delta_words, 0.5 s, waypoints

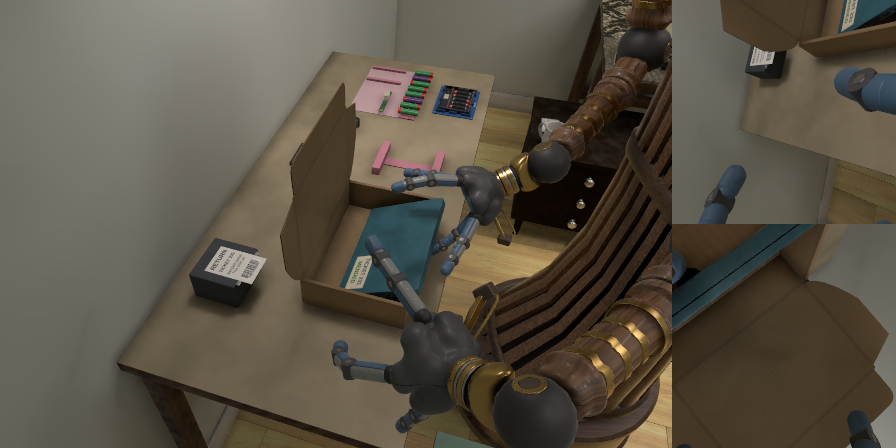R 162 801 807, -89 43 -14, -42 -90 -6, 195, tips 0 -110 179, 146 0 157, 0 110 179, -146 0 157. L 60 678 448, -48 53 70, 87 14 48, 115, tips 0 68 179, 140 0 163, 0 -67 179, -146 0 157. Base. Camera 1776, -1 71 71, 100 1 0

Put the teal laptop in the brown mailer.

R left 1 down 1 away 1 tipaway 0 close 1t500500500i477500515r523500515 L right 0 tipaway 0 close 1t500499500i506500494m500499500r500500500 B500500500
